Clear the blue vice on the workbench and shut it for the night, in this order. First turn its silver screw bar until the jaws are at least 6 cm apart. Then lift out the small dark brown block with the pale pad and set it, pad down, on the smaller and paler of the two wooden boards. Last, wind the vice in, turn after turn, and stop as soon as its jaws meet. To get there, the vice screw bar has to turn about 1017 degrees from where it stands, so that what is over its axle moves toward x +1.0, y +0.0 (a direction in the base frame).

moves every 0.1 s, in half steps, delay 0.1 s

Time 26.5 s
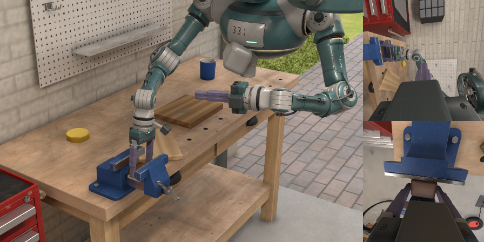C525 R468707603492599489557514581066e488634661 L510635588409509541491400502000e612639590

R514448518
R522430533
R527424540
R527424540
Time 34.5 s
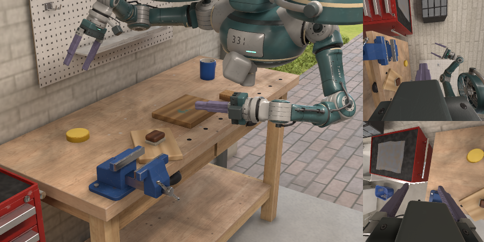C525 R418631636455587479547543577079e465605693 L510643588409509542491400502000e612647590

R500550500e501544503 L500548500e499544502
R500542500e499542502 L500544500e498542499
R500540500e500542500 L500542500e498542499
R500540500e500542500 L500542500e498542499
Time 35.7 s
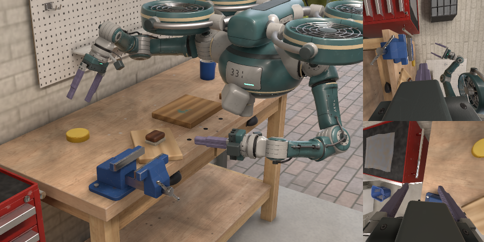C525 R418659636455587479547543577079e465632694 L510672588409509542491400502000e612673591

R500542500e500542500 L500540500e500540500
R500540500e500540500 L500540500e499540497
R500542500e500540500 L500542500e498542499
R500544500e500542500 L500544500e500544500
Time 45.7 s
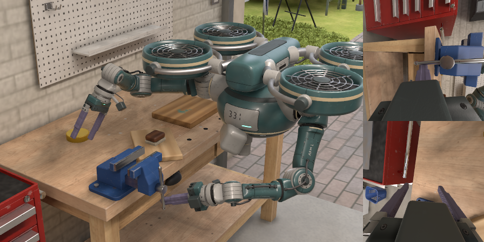C525 R418693636455587479547543577079e465668693 L484729595412535531467406511000e591709593

L497504492498496499500
hold
hold
hold
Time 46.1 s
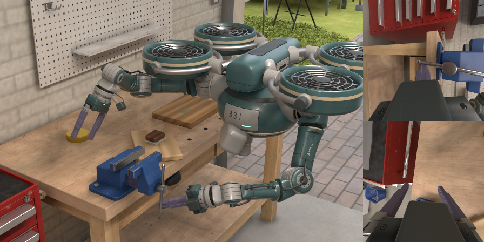C525 R418693636455587479547543577079e465667693 L483730593411536529466407511000e589709593

L480498472498492504500
L462490446496482507500
L448464424497476514500
L448432424500476522500
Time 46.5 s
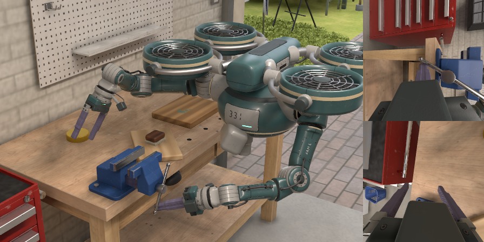C525 R418693636455587479547543577079e465667693 L479729587408533522468406509000e587708594

L465400445503484530500
L485380477506494534500
L510380516507506532500
L533392547509516527500e535510493
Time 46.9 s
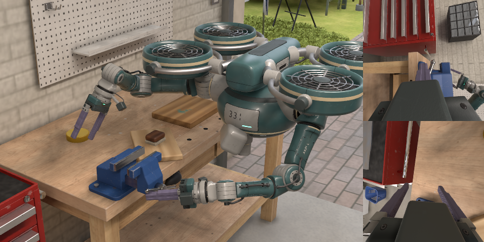C525 R418693636455587479547543577079e465668693 L474710580402514515487401504000e583706594

L553428579508526515500e547516494
L563470595506532505500e550516498
L563520598502532492500
L556560590498530481500
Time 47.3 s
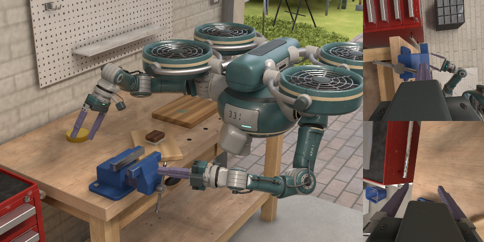C525 R418693636455587479547543577079e465667693 L484699595405504532496400501000e591709593

L541596567494522472500
L520618537492512467500
L495622497489500468500
L474618467488490470500
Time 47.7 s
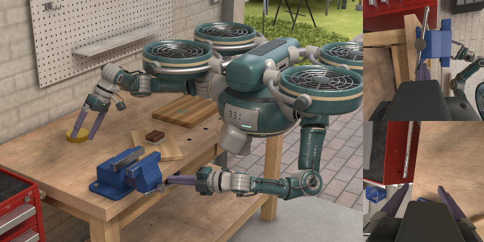C525 R418693636455587479547543577079e465667693 L490716604412522542479402507000e597711593

L453588432488478479500
L439552410489470490500
L435502401491468505500
L439460406495470515500
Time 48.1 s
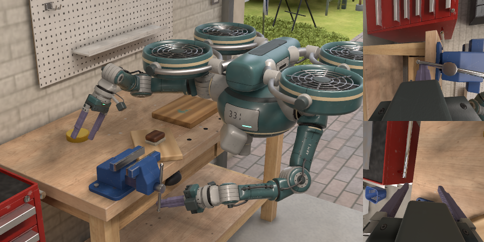C525 R418693636455587479547543577079e465667693 L480730592410534527467406510000e588709594

L451420423499476524500
L468392447503484530500
L494380486507496532500
L514380520508506533500
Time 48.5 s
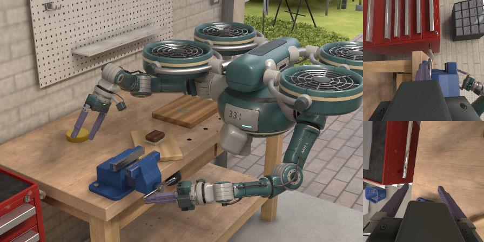C525 R418693636455587479547543577079e465668693 L472715581403519515482402506000e581705594

L538402554508518524500
L556440581507528512500e547518494
L563486595504532500500e552516494
L563530595501532489500
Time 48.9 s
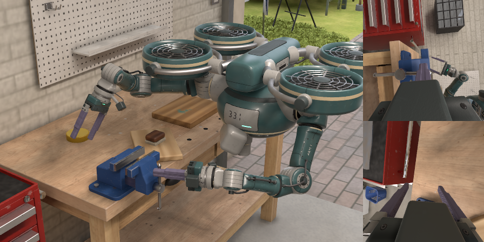C525 R418693636455587479547543577079e465668693 L481698592404504529497400502000e588708593

L553572584497526479500
L537604561494520471500
L512622526492508467500
L487626489487496467500
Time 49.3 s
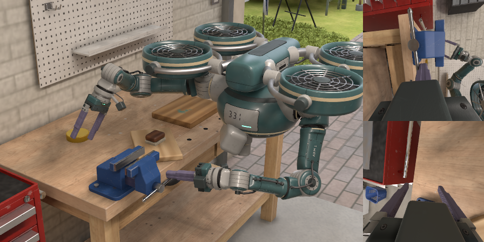C525 R418693636455587479547543577079e465668693 L489712606411518543483402505000e596711593

L467612455486484473500
L449580426488476483500
L437536405489470495500
L434494399491468505500
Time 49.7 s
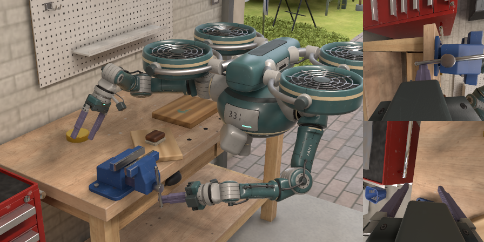C525 R418693636455587479547543577079e465668693 L483729599412533533469406510000e589710594

L443446407496470518500
L455412424500476527500
L476388457505488531500
L497378492507500532500
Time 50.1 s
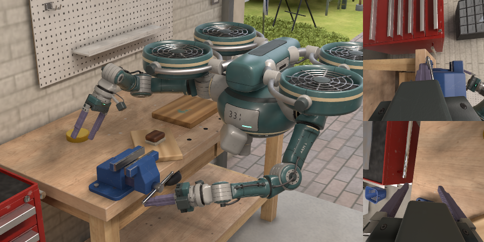C525 R418693637455587479547543577079e465668693 L472721583404525516476403507000e580706595

L523386531507510530500e529508492
L542410560509520522500
L560454587506530510500
L564496596504532497500
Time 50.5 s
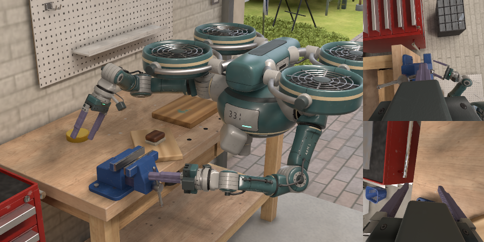C525 R418693636455587479547543577079e465667693 L477699590403504525497400501000e586707593

L562544593499530484500
L552580581496526476500
L528610552493518470500
L506624519489506468500
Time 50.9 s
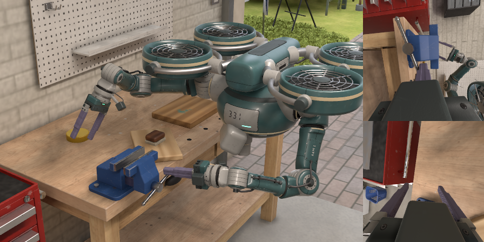C525 R418693636455587479547543577079e465667693 L487705604409512541489401503000e594711594

L479620479488492470500
L461608448486482473500
L445568417487474485500
L437526402490468497500
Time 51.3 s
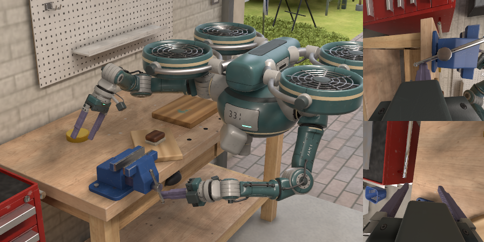C525 R418693636455587479547543577079e465667693 L482729600412533535468406510000e590710595

L436478399493468510500
L442438409497472521500
L461404434502480528500
L480384463505488531500
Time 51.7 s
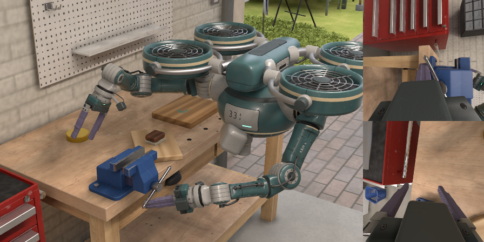C525 R418693636455587479547543577079e465668693 L471723584405526517475403507000e580706595

L506382505507502532500
L526386537507514530500e531512491
L546420569508524520500
L562462593506530505500
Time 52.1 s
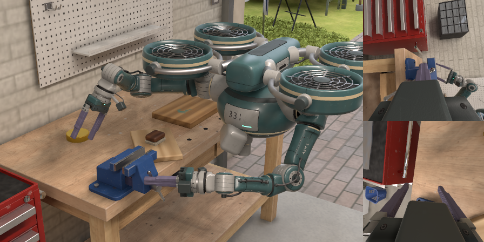C525 R418693636455587479547543577079e465668693 L474701587402505521495400503000e582707594

L564510596504532493500
L562548593499532484500
L544588570494524475500
L524614543491514469500
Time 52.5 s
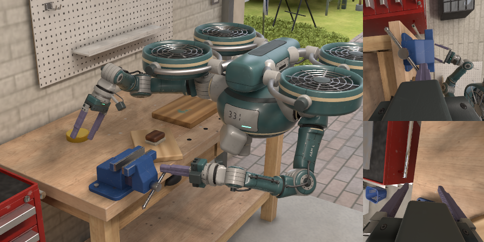C525 R418693636455587479547543577079e465668693 L486704605409510540490401503000e592710594

L499624506489502468500
L477622473486490469500
L458598440487480476500
L441560411488472488500
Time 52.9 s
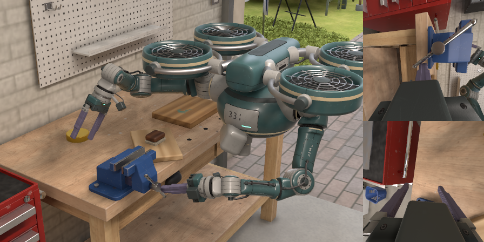C525 R418693636455587479547543577079e465668693 L484726604413531538471405510000e591711595

L434514399491468500500
L436472399494466513500
L447430416498472523500
L463400439501482530500
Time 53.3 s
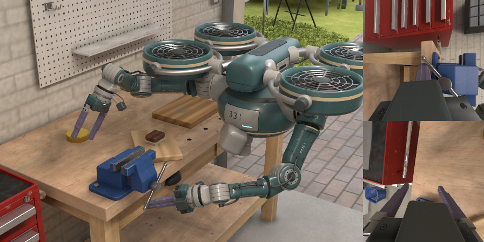C525 R418693637455587479547543577079e465668693 L471726587406529519472404508000e580706595

L487380476507494532500
L510378512507506530500e520502490
L535394546507516526500e538512490
L552430575507526517500
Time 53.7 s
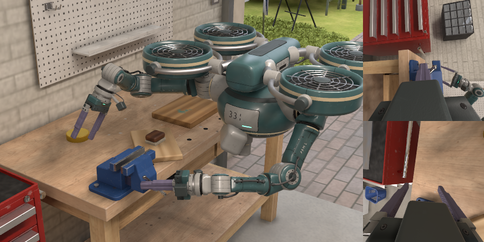C525 R418693636455587479547543577079e465668693 L471704586402509518492400503000e580706595

L563482595505532503500
L561520594502532492500
L549556577499528484500
L535570555496520480500
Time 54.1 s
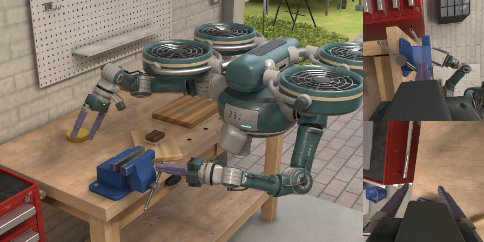C525 R418693636455587479547543577079e465667693 L481700600407506535495400502000e589710594

L518556531496512485500
hold
hold
hold
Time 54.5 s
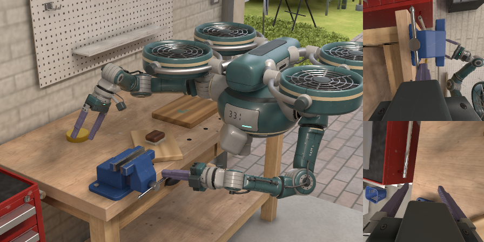C525 R418693636455587479547543577079e465668693 L486710608411515544486401504000e592711595

hold
hold
hold
L499502497
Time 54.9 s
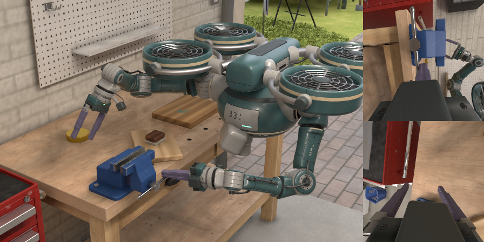C525 R418693636455587479547543577079e465668693 L486710608411515544486401504000e592711595

hold
hold
hold
L501532503496500489500
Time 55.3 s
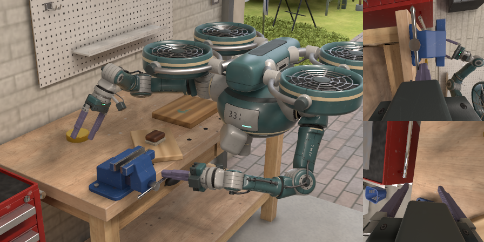C525 R418693636455587479547543577079e465668693 L485710608411515544486401504000e592711595

L501566503492500480500
L488598488488494474500
L474606467488486474500
L457586439489476481500
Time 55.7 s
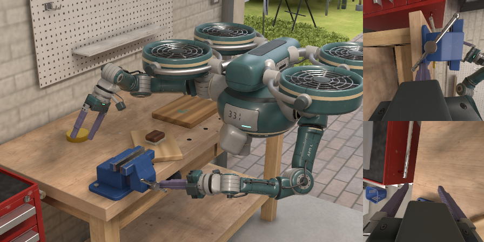C525 R418693636455587479547543577079e465667693 L483722606413528540474404509000e590710595

L442546414488470492500
L434500403492468503500
L437460407496470513500
L452420425501478525500
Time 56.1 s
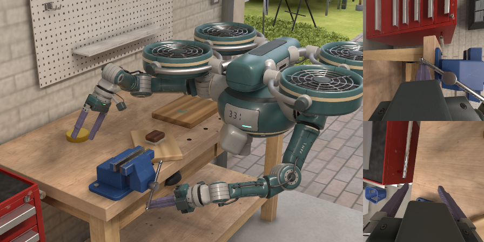C525 R418693636455587479547543577079e465668693 L472729591408533522469406509000e581707596

L467392448504484533500
L492380485506496534500e509498491
L514380520509506531500
L538398554510518525500
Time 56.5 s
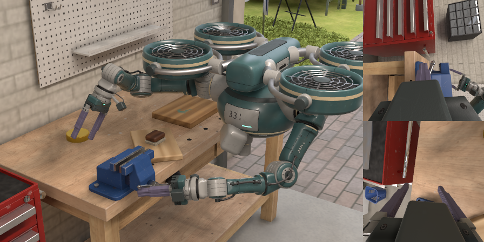C525 R418693636455587479547543577079e465668693 L467713584402516515485401505000e577705595

L554430580508528515500
L563478595505532503500
L563522598500532491500
L553566586497528479500
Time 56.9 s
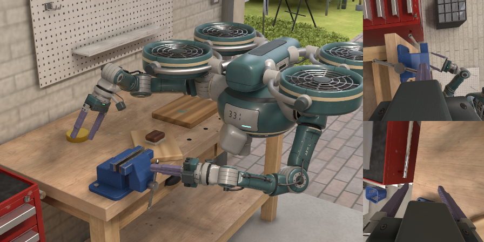C525 R418693636455587479547543577079e465667693 L478699599406505533496400502000e586709595

L539598566494522471500
L515618529491510469500
L493624496489498468500
L469612463489486472500
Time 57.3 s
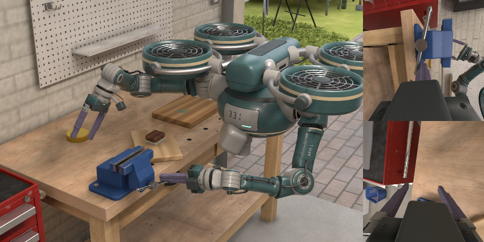C525 R418693636455587479547543577079e465667693 L484714608412520543481402507000e591711595

L453586432487476480500
L439542410488470492500
L436502399491468505500
L439454406497470516500
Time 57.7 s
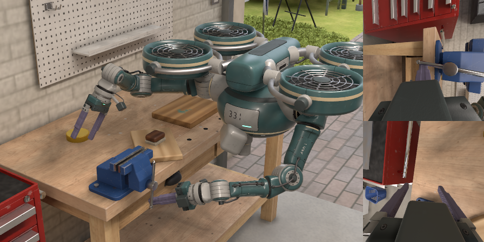C525 R418693636455587479547543577079e465668693 L474730596410534527467406510000e582708596

L450420420499476524500
L472392453503486530500
L494380486508496533500e509500491
L517386524509508531500e528510489
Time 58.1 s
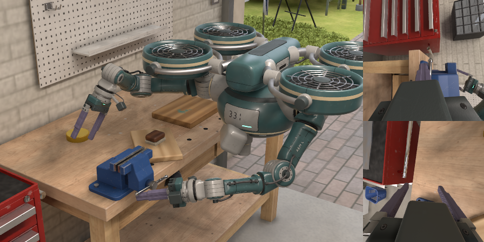C525 R418693636455587479547543577079e465668693 L466715585403518515482402506000e576704596

L538402554508520524500
L555442583507528512500
L563482595506532501500
L562532593501530489500
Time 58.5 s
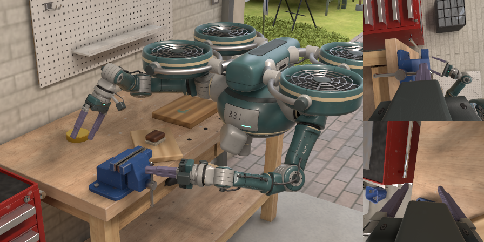C525 R418693636455587479547543577079e465667693 L475698596404503529497400501000e583707595

L554570585497528479500
L535602560493520470500
L515618529489508468500
L487620489488496470500
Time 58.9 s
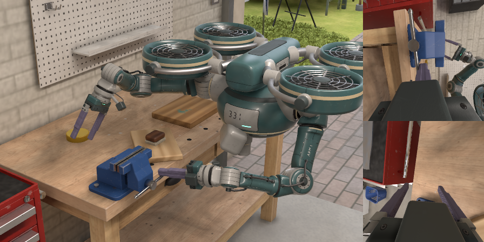C525 R418693636455587479547543577079e465667693 L483712610411518543483402506000e590710595

L468616460487486471500
L451578427488476483500
L440538408488470492500
L442498409492470503500
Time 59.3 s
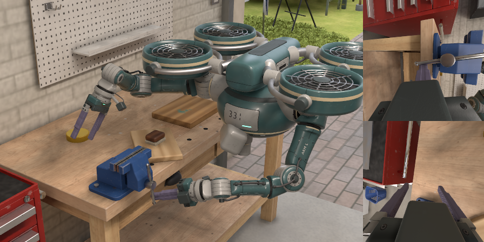C525 R418693636455587479547543577079e465668693 L475730601411534531468406510000e584709596

L450468420495474511500
L466456439497480514500
L476454457499484515500
L486464473501490512500
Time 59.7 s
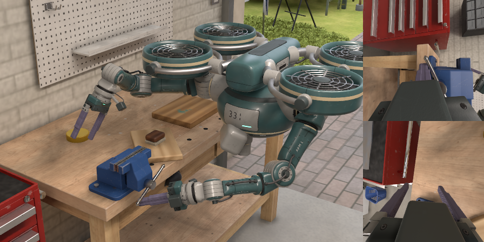C525 R418693636455587479547543577079e465668693 L467724588406528516473404508000e576704597

L491474487500494509500
L495484493500498504500
L495488496500500504500
hold
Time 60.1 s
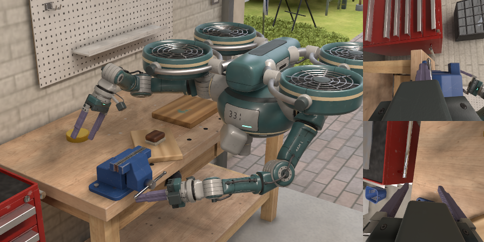C525 R418693636455587479547543577079e465667693 L465719586404523513477403507000e575704597

hold
hold
hold
L506506496499500497500
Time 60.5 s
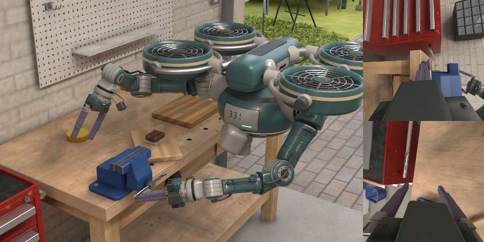C525 R418693636455587479547543577079e465667693 L465719585403522513479403507000e575704597

L517512493500500496500
L533512483
L548504475501500498540
L562496468500500500540e560512474
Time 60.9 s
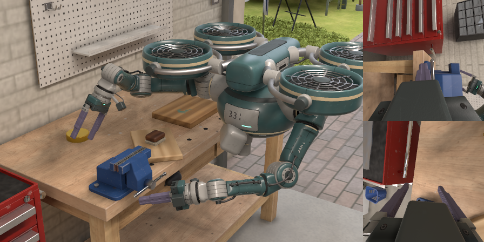C525 R418693636455587479547543577079e465667693 L470720583404524513477403507000e578705596

L570492470500500500540
L568490475500502500540
L562490482500502500540
L549490486500500500540
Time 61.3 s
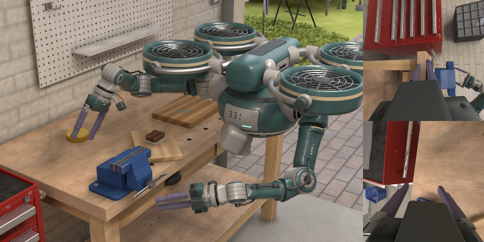C525 R418693636455587479547543577079e465667693 L483718577404524514476403507019e591707591

L538492490500500500540
L519496494500500500540
L508500497500500500538
L500500500
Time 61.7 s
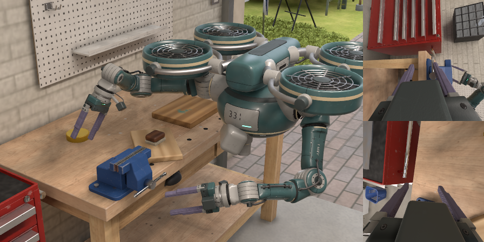C525 R418693636455587479547543577079e465667693 L490717575404525513476403507055e598708589

hold
hold
hold
hold
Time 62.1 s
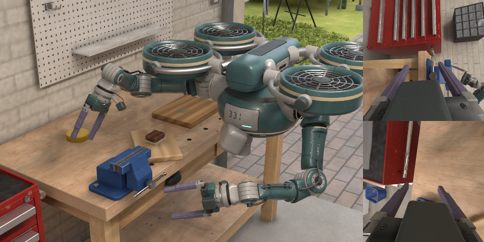C525 R418693636455587479547543577079e465667693 L490717575404525513476403507080e598708589

hold
hold
hold
hold
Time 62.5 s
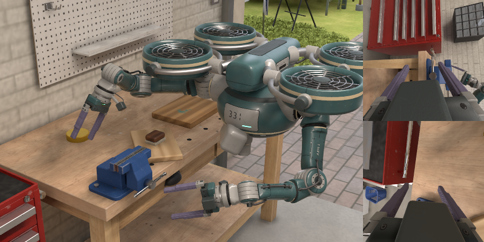C525 R418693636455587479547543577079e465667693 L490717575404525513476403507080e598708589

hold
hold
hold
hold
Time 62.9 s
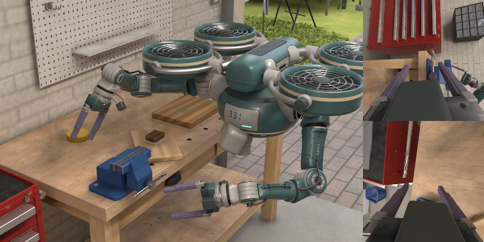C525 R418693636455587479547543577079e465667693 L490717575404525513476403507080e598708589

hold
hold
hold
hold
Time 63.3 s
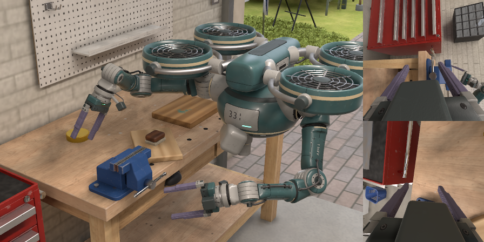C525 R418693636455587479547543577079e465667693 L490717575404525513476403507080e598708589

done
